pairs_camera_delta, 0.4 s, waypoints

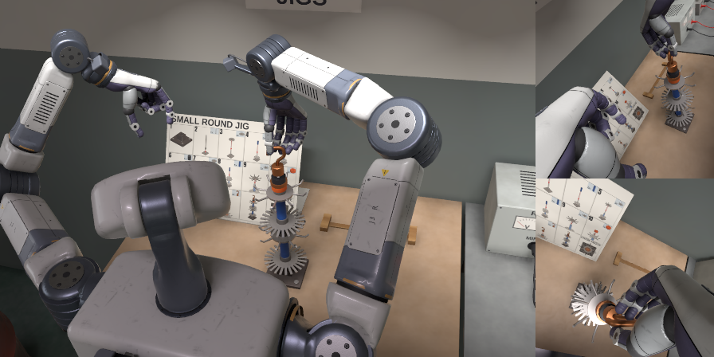R 14 -67 1147, -15 94 29, 49 -18 85, 15, tips 15 31 124, 21 61 125, 4 61 125, -12 62 122, -28 64 109. L -243 -115 1122, 22 87 44, -80 42 -42, 36, tips 15 -12 125, 15 -82 125, 7 -44 74, -10 -41 66, -21 -39 60. Base. Camera 1075, -8 -78 -63

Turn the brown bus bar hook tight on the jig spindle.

R: position x=+6 y=-1 z=+1 rotation rx=+3.7 ry=+39.4 rz=+31.6 grip=-3 thumb thumb_x=+1 thumb_y=+4 thumb_z=+0 index index_x=+0 index_y=-1 index_z=+0 middle middle_x=+0 middle_y=+0 middle_z=+0 ring ring_x=+0 ring_y=+0 ring_z=+0 little little_x=+0 little_y=+0 little_z=+0 | L: position x=+0 y=+0 z=+1 grip=+1 thumb thumb_x=+0 thumb_y=+0 thumb_z=-1 index index_x=+0 index_y=+0 index_z=+1 middle middle_x=+0 middle_y=+0 middle_z=+0 little little_x=+0 little_y=+0 little_z=+0 | base forward=+0 left=+0 turn_left=+0.0
